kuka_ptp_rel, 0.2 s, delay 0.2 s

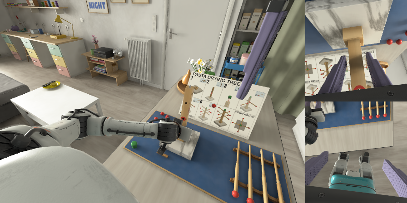R joints 122 3 -73 73 -63 115 -99, 372 22 509, 0 0 -100, 0 -100 0, 128. L joints 34 50 -56 114 8 -74 75, 564 292 124, 74 20 -64, -27 96 0, 46. Torso joints 399. Base. Head 45 36. Camera 132 62 624, 57 57 -59, 71 -71 0

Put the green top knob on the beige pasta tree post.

L: PTP_REL {A1 -0.87, A2 2.41, A3 1.21, A4 4.57, A5 2.03, A6 -2.27, A7 0.43}
L: GRIP(49.6)
